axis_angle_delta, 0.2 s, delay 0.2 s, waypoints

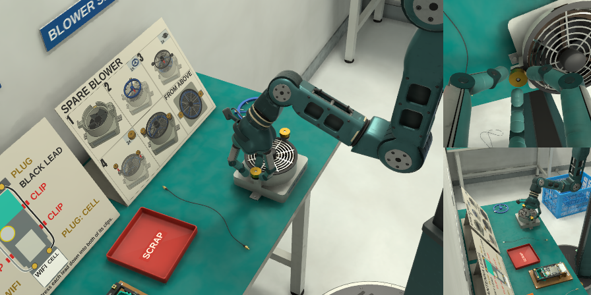R 342 182 95, 0 0 -100, -42 -91 0, 30, tips 0 -23 153, 20 12 152, -20 12 152. Camera -400 712 1076, 61 -36 -70, -57 -82 -7

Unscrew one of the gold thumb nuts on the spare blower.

position: -0.1 0.0 -0.1; rotation: -0.34 -0.50 0.79 0.2; gripper: 2.2; thumb: 0.0 0.5 0.0; index: -0.3 -0.2 0.0; middle: 0.4 -0.2 0.0
